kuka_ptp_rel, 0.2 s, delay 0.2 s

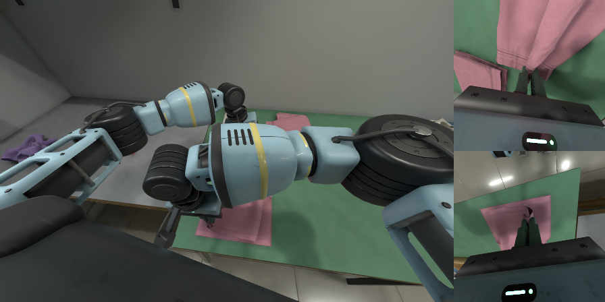R joints 123 -13 -98 98 93 -94 102, 320 104 72, 4 -21 -98, -15 97 -22, 3. L joints 109 20 -80 66 90 -73 53, 641 66 50, 6 -36 -93, -15 92 -37, 8. Torso joints 344. Base. Head 17 49. Camera 210 23 482, 63 19 -75, 29 -96 0

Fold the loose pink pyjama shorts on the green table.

R: PTP_REL {A1 -4.58, A2 -0.59, A3 0.40, A4 -1.60, A5 -4.05, A6 -2.45, A7 -0.71}
R: GRIP(1.2)
L: PTP_REL {A1 -0.81, A2 -0.01, A3 -0.24, A4 -0.28, A5 -0.25, A6 0.70, A7 -0.39}
L: GRIP(8.4)
SET_torso({t1 2.2})
